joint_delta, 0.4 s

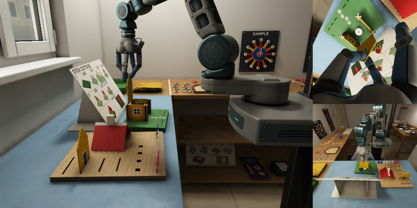R joints 4 25 18 97 0 64 -26, 573 -204 223, 3 -1 -100, 100 -4 3, 0, tips 0 -7 156, 98 0 156, 0 9 157, -108 0 151. Torso joints 580. Base. Camera 376 774 382, 8 -95 -29, -100 -8 -1

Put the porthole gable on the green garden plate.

R499501507510500483499500t500517489i500500500m500472480r500500500 B500500500
